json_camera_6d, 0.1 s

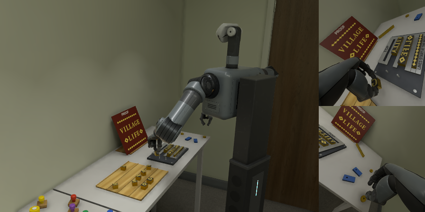R 344 130 2125, -3 96 28, -90 -15 42, 16, tips 17 31 124, 25 63 125, 6 63 125, -13 41 67. L -20 272 1735, 0 97 23, 54 20 -82, 11, tips 16 -27 123, 25 -64 125, 6 -45 63, -14 -43 56. Base. Camera 1613, 2 -96 -27
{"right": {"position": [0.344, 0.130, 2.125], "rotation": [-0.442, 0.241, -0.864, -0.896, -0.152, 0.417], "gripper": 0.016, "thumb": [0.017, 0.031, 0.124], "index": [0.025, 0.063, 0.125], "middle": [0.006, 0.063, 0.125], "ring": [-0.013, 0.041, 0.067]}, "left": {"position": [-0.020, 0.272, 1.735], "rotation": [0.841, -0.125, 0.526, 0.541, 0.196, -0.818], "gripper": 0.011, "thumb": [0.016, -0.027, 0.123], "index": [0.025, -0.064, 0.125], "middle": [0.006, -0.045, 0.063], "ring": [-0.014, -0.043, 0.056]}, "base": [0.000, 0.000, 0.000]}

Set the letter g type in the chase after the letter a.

{"right": {"position": [0.344, 0.130, 2.126], "rotation": [-0.442, 0.240, -0.864, -0.896, -0.151, 0.417], "gripper": 0.016, "thumb": [0.017, 0.031, 0.124], "index": [0.025, 0.063, 0.125], "middle": [0.006, 0.063, 0.125], "ring": [-0.013, 0.040, 0.066]}, "left": {"position": [-0.003, 0.260, 1.779], "rotation": [0.653, -0.180, 0.735, 0.757, 0.141, -0.638], "gripper": 0.000, "thumb": [0.019, -0.037, 0.121], "index": [0.024, -0.054, 0.122], "middle": [0.006, -0.045, 0.064], "ring": [-0.013, -0.043, 0.056]}, "base": [0.000, 0.000, -0.001]}
